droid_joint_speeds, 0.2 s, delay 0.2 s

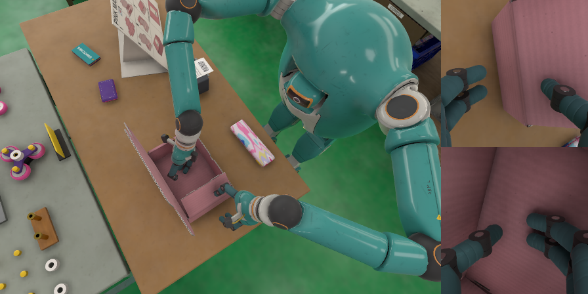R joints 117 39 -109 89 -95 46 54, 576 -22 825, 31 14 -94, -84 -41 -34, 24, tips 0 -21 146, 12 20 146, -12 20 147. L joints 76 76 -56 114 -94 52 -39, 527 157 909, 33 -47 -82, -16 -88 45, 56, tips 0 36 145, 12 -37 147, -12 -37 147. Torso joints 431. Base. Camera 653 271 1678, -26 -32 -91, -84 54 5

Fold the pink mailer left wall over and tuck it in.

[0.00, 0.00, 0.00, 0.00, 0.00, 0.00, 0.00, 0.69, 0.000, 0.000, 0.000, 0.000, 0.000, 0.000, 0.000, 0.000, 0.000, 0.20, -0.34, -0.27, 0.05, -0.67, 0.34, 0.68, 0.78, 0.000, -0.087, -0.024, 0.000, 0.058, -0.015, 0.000, 0.058, -0.015, 0.000, 0.000, 0.000, 0.00]
